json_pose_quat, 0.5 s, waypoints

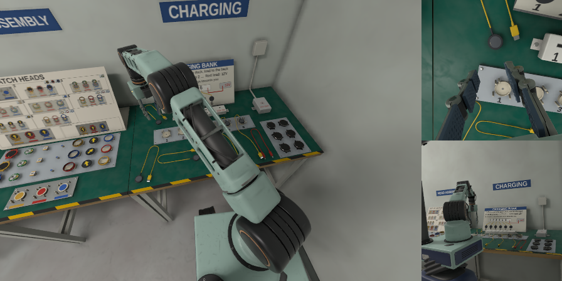R 611 354 108, 1 0 -100, 53 -85 0, 46. Base. Camera -7 127 650, 60 -7 -79, -11 -99 0
{"arm": {"position": [0.611, 0.354, 0.108], "rotation": [0.000, 0.961, 0.278, 0.003], "gripper": 0.046}, "base": [0.000, 0.000, 0.000]}

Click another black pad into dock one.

{"arm": {"position": [0.611, 0.353, 0.107], "rotation": [0.000, 0.961, 0.278, 0.002]}, "base": [0.074, -0.056, 0.099]}
